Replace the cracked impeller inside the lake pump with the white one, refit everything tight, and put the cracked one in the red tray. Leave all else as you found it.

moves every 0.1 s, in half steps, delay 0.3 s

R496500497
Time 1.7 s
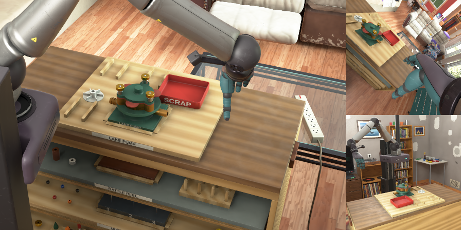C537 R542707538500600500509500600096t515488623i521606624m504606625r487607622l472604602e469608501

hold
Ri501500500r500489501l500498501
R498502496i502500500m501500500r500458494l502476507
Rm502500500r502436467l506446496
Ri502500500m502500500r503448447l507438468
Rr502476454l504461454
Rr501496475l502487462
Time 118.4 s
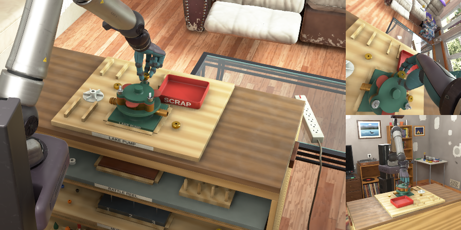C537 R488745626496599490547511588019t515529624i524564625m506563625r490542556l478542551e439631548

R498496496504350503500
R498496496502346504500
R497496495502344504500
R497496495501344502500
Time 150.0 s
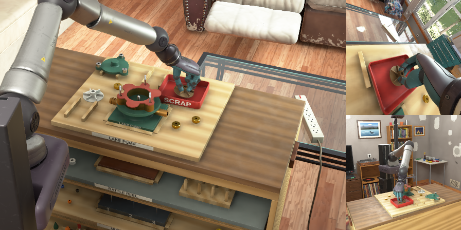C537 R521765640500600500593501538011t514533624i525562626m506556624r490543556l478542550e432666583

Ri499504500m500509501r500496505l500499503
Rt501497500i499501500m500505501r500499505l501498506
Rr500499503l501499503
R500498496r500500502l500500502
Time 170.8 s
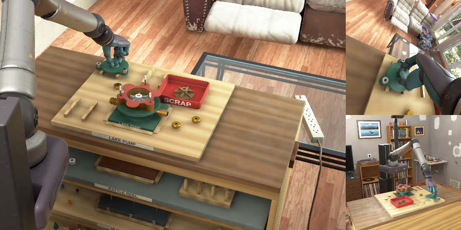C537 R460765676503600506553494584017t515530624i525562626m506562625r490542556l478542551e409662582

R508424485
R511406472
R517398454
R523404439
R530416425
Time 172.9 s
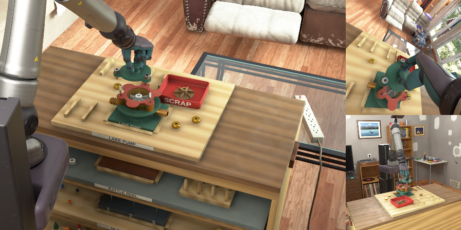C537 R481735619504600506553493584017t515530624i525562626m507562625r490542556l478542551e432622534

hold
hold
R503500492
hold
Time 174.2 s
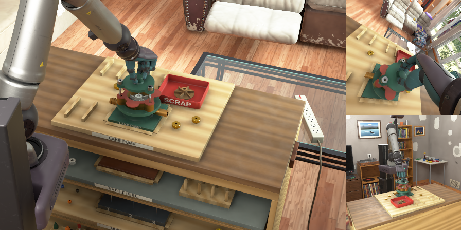C537 R484739612503600506552493585017t516530624i525562626m507562625r490543556l478542551e440622528

hold
hold
hold
hold
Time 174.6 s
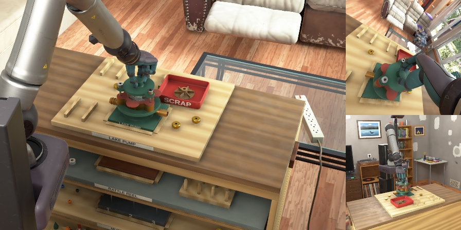C537 R484742612503600506552493585017t516530624i525562626m507562625r490543556l478542551e444624528

hold
hold
R499500494500500500500
hold
R498500492
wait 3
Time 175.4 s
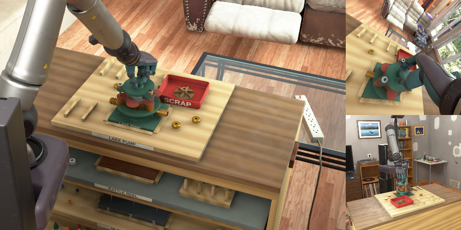C537 R484742612503600506551493585017t516530624i525562626m507562625r490543556l478542551e444624529

hold
R501510493
R501520493
R501530493
R502530495t502524491
R502528495
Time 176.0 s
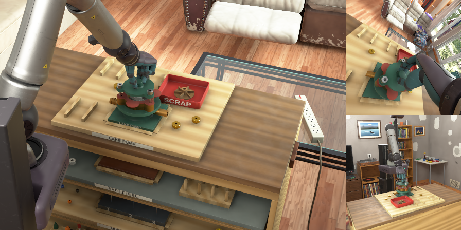C537 R484743612503600506551493585017t516530624i525562626m507562625r490543556l478542551e444624529

R499524494t501519494i498489497m499492497
Rt501506498i499496499m500497499
Rt500499500i500501500m500501500
Rt500496500i500503500m500503500
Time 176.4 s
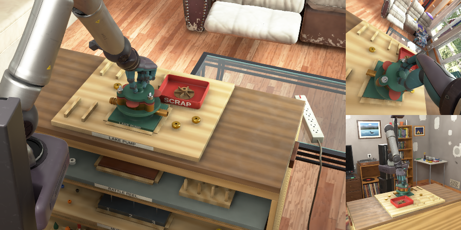C537 R484747612503600506551493586017t516530624i525562626m507562625r490543556l478542551e449626530

Rt500495500i500505499m500505499
Rt500492500i499508499m500508499r500500503l501498504
Ri499506500m500505500r500499504l500499503
Rt500493500i499503500r500498507l501498506
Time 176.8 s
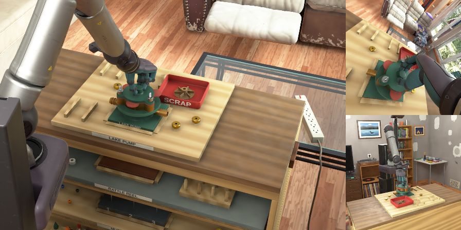C537 R484749612504600506551493585021t516529624i525564626m506564626r490543556l478542551e450627531

R501504493t499494501r500499504
R501502493r500501503l500500503
R501498493r500500502l500500502
Rr500500502
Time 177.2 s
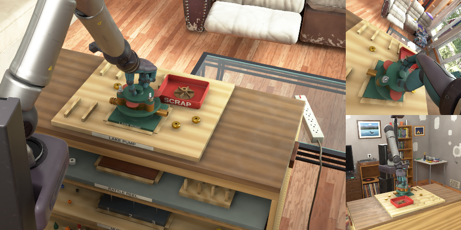C537 R484749612503600506551493585032t516524624i524571625m506571625r490541560l478540554e450627531

hold
Rt500503500r500499501l501500501
Rr500499501l501500501
Rt500504500
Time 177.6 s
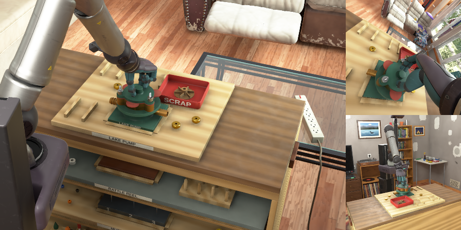C537 R484748612503600506551493585036t515519625i524571625m506571625r490541564l478539558e449627531

Rr500500501
R501490493r500500501
R503472492
R519452484498500501500
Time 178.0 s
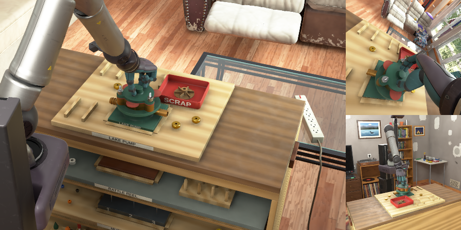C537 R484748612503600506551493585033t515523625i524571625m506571625r490540565l479539559e449627531

R544440472496502504500t500499500
R575448458494502505500
R602474445492502506500e521510507
R614516437490502507500e558530518
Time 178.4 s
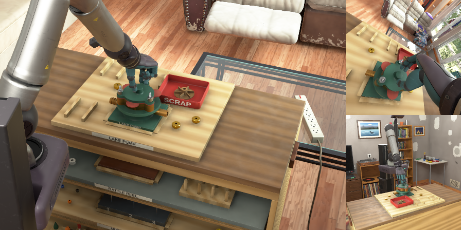C537 R485743611503600505551494585032t515523625i524571625m506571625r490540566l479539559e446625529

R612556438490502507500e586548529
R592592448490502507500
R570616461490502507500
R547620472492502506500
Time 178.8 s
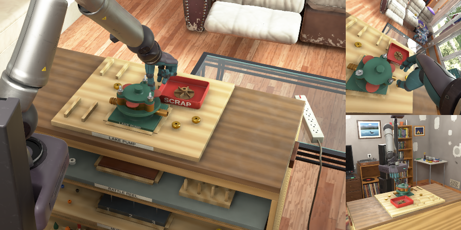C537 R500739603500600500553500585033t515522625i524571625m506571625r490540566l479539559e447624525

R525608483493502504500
R512580488
R501546493
hold
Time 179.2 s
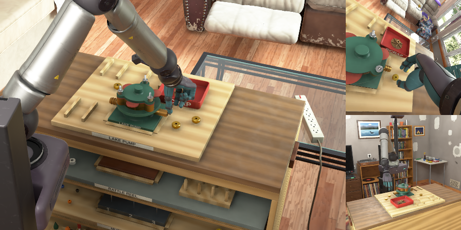C537 R512757597496600495553507584033t515522625i524571625m506571625r490540566l479539559e464634527

hold
hold
hold
hold
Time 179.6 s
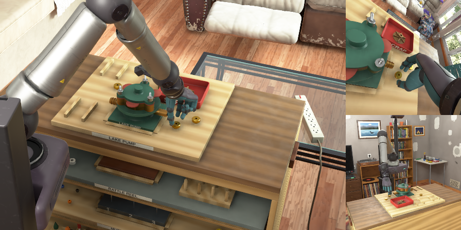C537 R513764597496600493554508584033t515522625i524571625m506571625r490540566l479539559e470639529

hold
hold
R497502495
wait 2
R498516496499500503500
R499530498
R500538500
R500532500
R500522496
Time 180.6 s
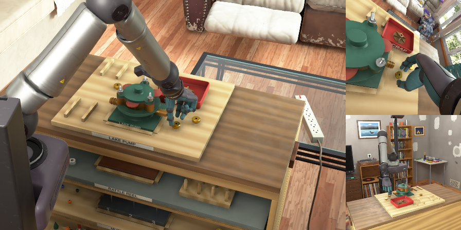C537 R513765597495600493554508584033t515522625i524571625m506571625r490540566l479539559e471639529

hold
hold
Rt500507500i500495500m500494500
R498502496t500503499i500498500m500499500
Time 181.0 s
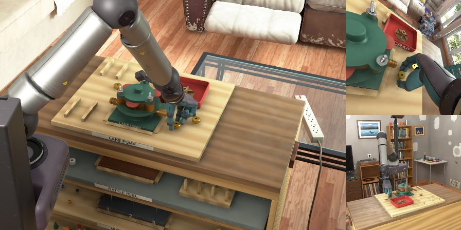C537 R513770597495600493554509584033t515522625i524571625m506571625r490540566l479539559e474643530

Rt501508498i500497499m500497499r500500499l500500499
Rt501514497i499494499m500494498r500500497l500500497
Rt501517495i499492498m500491497
Rr500500497
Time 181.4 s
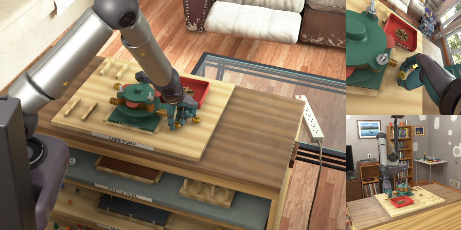C537 R513770597495600493554509584026t515526625i524568625m506567625r490540566l479539559e474643530

Rt501513496i499493498r500500497l501501498
Rl501501498
Rr500500497l501501498
Rr500500497l500500498
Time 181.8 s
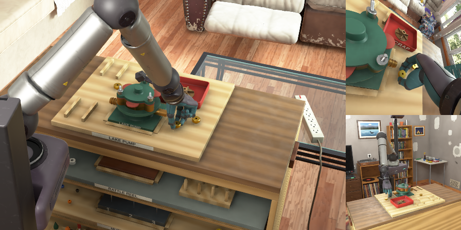C537 R513770597495600493554509584019t515532623i524565625m506566625r490540563l479539556e474643530

hold
Rr500501497l500500498
hold
hold
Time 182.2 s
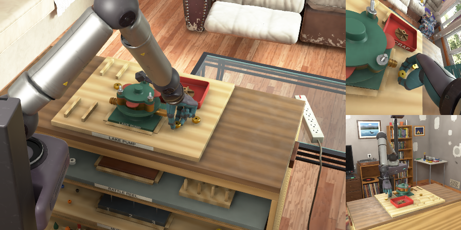C537 R513770597495600493554509584020t515531623i523565625m506566625r490540559l479540554e474643530

R497480495500474500500r500501499l500501499
R496458496500446500500
R494438496500410500500e529512454
R489432496500384500500r499501499l500501499e538524455
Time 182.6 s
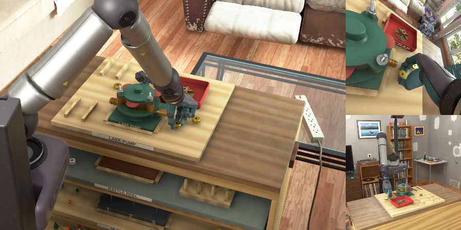C537 R513770597495600493553509584020t515531623i523565625m506566625r490541557l479540552e474643530

R486432498500368500500e543538470
R481430498500360500500e543546492
R477432498501358502500e540552518
R471432501501358502500
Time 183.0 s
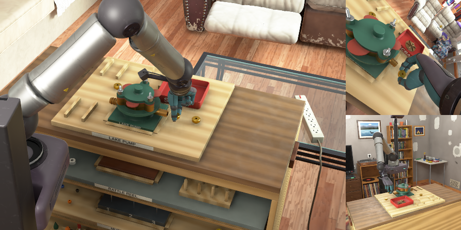C537 R512761597499600490506510599020t515531623i523565625m506566625r490542556l478542551e478643520

R465436502501358502500
R462438503501358502500
R457442503500358500500
R451446504498358501500
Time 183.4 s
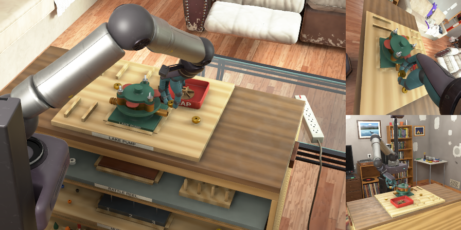C537 R509750598506600493433510574019t515531623i523565625m506566625r490542556l478542551e483649517

R443454506498358501500
R439466508498358501500
R444492508498362501500
R454516507498374501500
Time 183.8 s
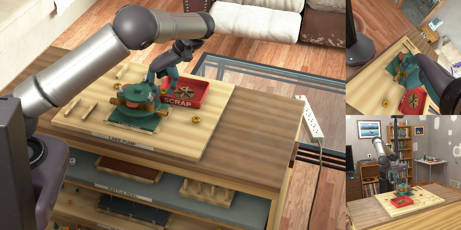C537 R502740599510600500401510504019t515531623i523565625m506566625r490542556l478542551e485653525

R470522503498410501500
hold
R492506497500482500500
hold
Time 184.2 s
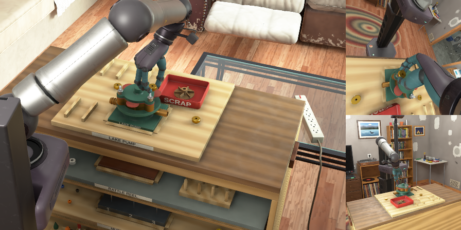C537 R494739601507600506425509435019t515531623i523565625m506566625r490542556l478542551e481654536

hold
hold
hold
R502500499
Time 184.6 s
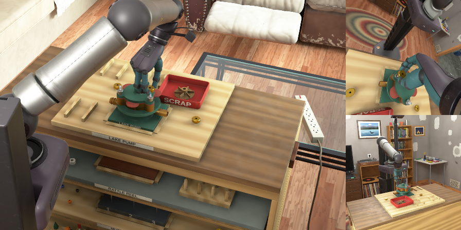C537 R493741601506600507435509425019t515531623i523565625m506566625r490542556l478542551e481655538

R503502501
R503506501
R500510500
R499514498
R498516496
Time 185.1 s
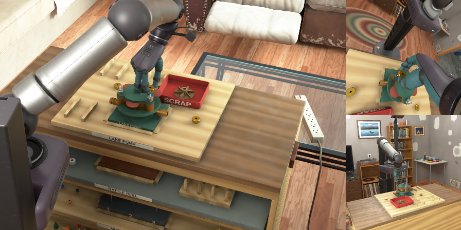C537 R493741602506600507434509425019t515531623i523565625m506566625r490542556l478542551e481655539

R498518496
R498520496
R498520496
hold
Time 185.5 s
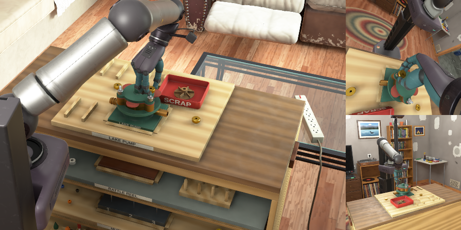C537 R493742602506600507434509425019t515531623i523565624m506566624r490542556l478542551e481656539

hold
hold
Rt501510497i500496499m499495498
Rt500503499i500499500m500498500
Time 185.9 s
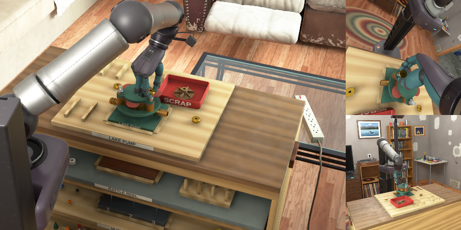C537 R493745602506600506435509425019t515532623i523565624m506566624r490542556l478542551e482657540

Rt500499500i500501500m500501500
Rt500497500i500503500m501503500
hold
Rt500498500
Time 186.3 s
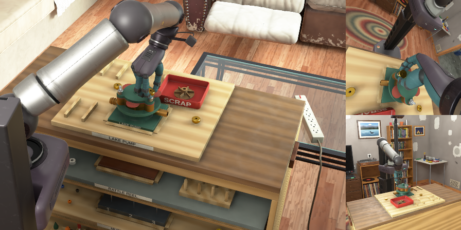C537 R493745602506600507435509425020t515531623i524565625m506566625r490542556l478542551e482657540

hold
Ri500499500
hold
hold
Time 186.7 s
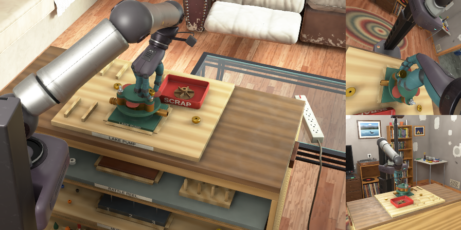C537 R494745602506600507434509425026t515528623i524568625m507569625r490542556l478542551e482657540

R496500496t500499500i500501500m500501500
R493500495
hold
R493502495t500497500i500501500r500500503l500498503
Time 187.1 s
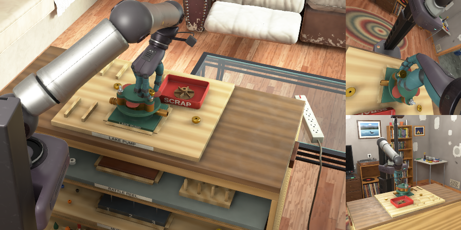C537 R494745602506600507434509425026t515528623i524567625m507569625r490542556l478542551e482657540

Rt500496501i500502501r500499504l500499503
Rm499501501r500498507l501498506
R498500496i500502501l501499503
Rt500499500i500501500r500500504
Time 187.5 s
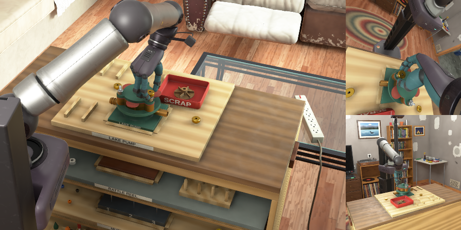C537 R493745602506600507435509425029t515526623i524569625m507570625r490542557l478541552e481657539

Rr500500502l500500502
Rr500500502
Rt500505500i500494500m500495500r500499502l501499503
Rt500504500i500495500
Rt500504500i500494500m500494500
Rt500504500i500496500m500495500
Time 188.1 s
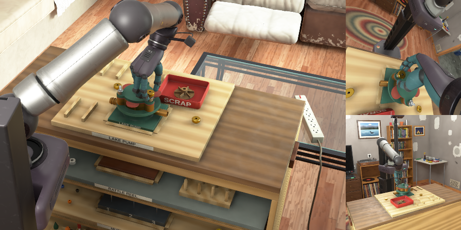C537 R493745602506600507435509425034t515523624i524571625m506571626r490541564l478540557e481657539

hold
Rt500501500m500499499
Rt500505499i499496499m500496498
Rt501511497i499494498m500493497r500500497l500501498
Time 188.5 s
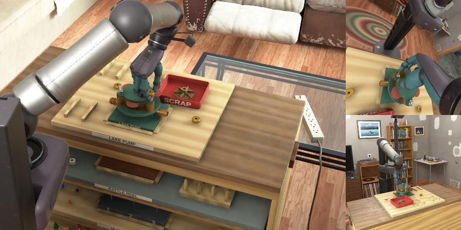C537 R493745602506600507435509425022t515528624i524565626m506565626r490540566l479539559e481657539

Rt502516495i499491497m500491497l501500497
hold
Rt501516496i499491498m500491497r500500497l501500497
hold
R498500496500526500500r500500497l500500498
R496500497500572500500t501516495i498492497r500501497l500500498
R497500499502616499500t501514496i498493498l500500498e519514479
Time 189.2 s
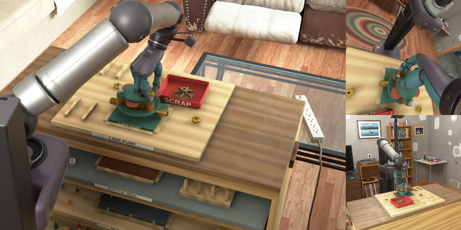C537 R493745602506600506435509425019t516529624i524563625m506564625r490540563l479539556e481657539

R497500499502642499500t501512496i498494498m499493497r500501497l500501498
R497500499500652500500i499494498r500501498
R498500501501654502500t501511497r500501498l500501499
R498500501501656502500t501514496i499493498m500492497r500501499l500501499
